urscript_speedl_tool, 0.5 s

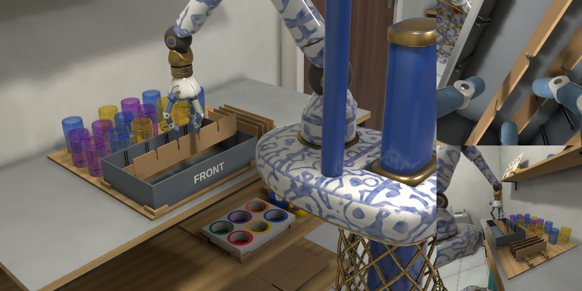R -121 629 1456, 3 100 -3, -69 4 72, 53, tips 0 -35 147, 29 17 147, -29 17 147. Base. Camera 803, -2 43 90, 100 5 0

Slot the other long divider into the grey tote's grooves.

speedl(in_tool([-0.026, -0.040, 0.009, 0.24, 0.01, -0.01]), a=5)
rq_move(111)
set_thumb([0.000, -0.013, 0.000])
set_index([0.010, 0.005, 0.000])
set_middle([-0.010, 0.004, 0.001])
set_base([0.000, 0.000, 0.000])
